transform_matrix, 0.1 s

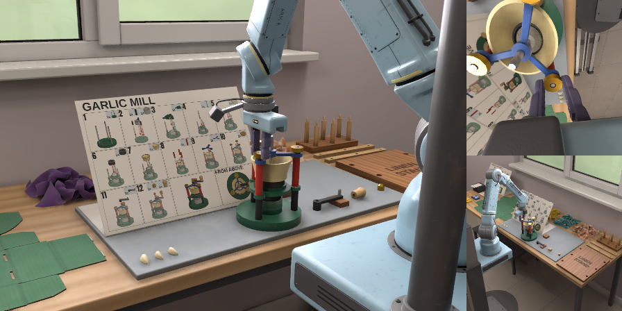R 463 92 947, 0 0 -100, -100 -1 0, 25. Base. Camera -412 693 1252, 81 -50 -29, -52 -85 1
matrix: 0.013 -1.000 0.004 0.463 -1.000 -0.013 -0.004 0.092 0.004 -0.004 -1.000 0.947; gripper: 0.025
base: 0.000 0.000 0.000

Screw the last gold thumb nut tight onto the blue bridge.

matrix: -0.466 -0.885 -0.003 0.462 -0.885 0.466 0.002 0.085 0.000 0.004 -1.000 0.947; gripper: 0.020
